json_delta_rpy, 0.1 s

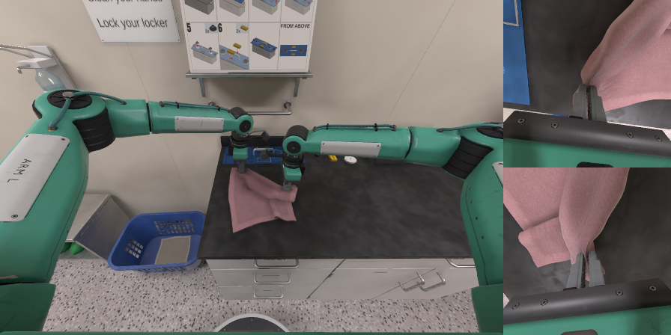R 568 -131 59, 1 0 -100, 100 -1 1, 7. L 644 40 83, 0 0 -100, -100 0 0, 4. Base. Head 0 41. Camera 141 -1 537, 75 0 -66, 0 -100 0

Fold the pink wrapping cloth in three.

{"right": {"position": {"x": 7.6, "y": -0.3, "z": -3.7}, "grip": 0.05}, "left": {"position": {"x": 8.0, "y": -0.5, "z": -7.1}, "grip": 0.00}}
